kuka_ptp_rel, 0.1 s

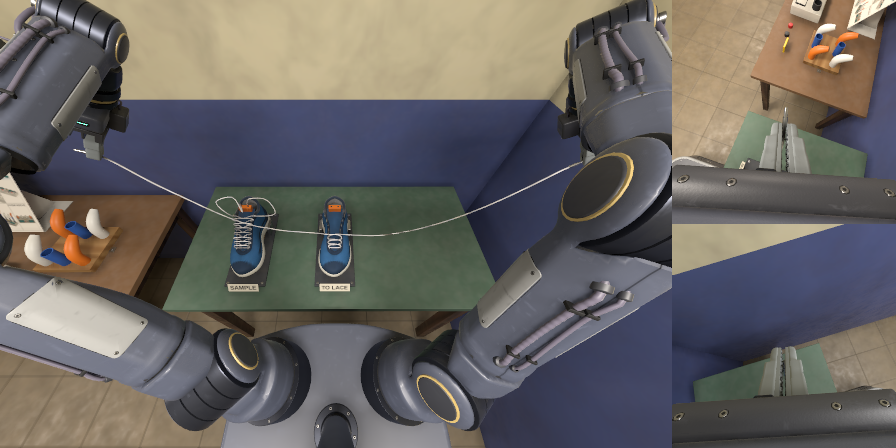R joints -31 20 -58 65 -36 87 -103, 418 -508 518, -11 -57 -81, -98 21 -2, 3. L joints 36 18 49 66 -72 110 -81, 421 477 529, -11 58 -81, 96 26 6, 4. Torso joints 579. Base. Head 0 54. Camera 45 2 803, 59 0 -81, 0 -100 0

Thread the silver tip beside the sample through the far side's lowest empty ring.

R: PTP_REL {A1 1.05, A2 -0.18, A3 0.42, A4 3.53, A5 3.05, A6 -2.58, A7 3.44}
R: GRIP(0.0)
L: PTP_REL {A1 -2.93, A2 -0.46, A3 -2.02, A4 1.42, A5 4.11, A6 0.37, A7 8.13}
L: GRIP(0.5)
